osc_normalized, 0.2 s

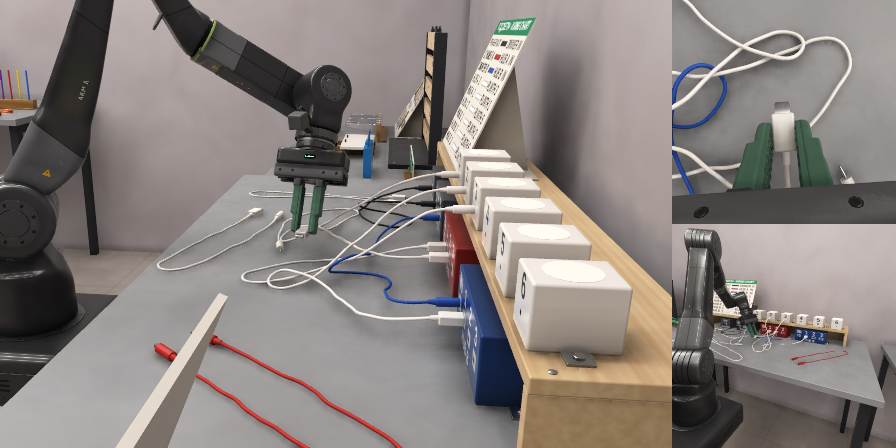R 508 44 65, -8 -45 -89, -99 16 1, 17. Base. Camera 642 -938 362, -8 96 -28, 100 9 1

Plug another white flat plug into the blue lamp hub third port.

[0.089, -0.314, 0.081, 0.007, -0.006, 0.400, 0.82, 0.000, 0.000, 0.000]
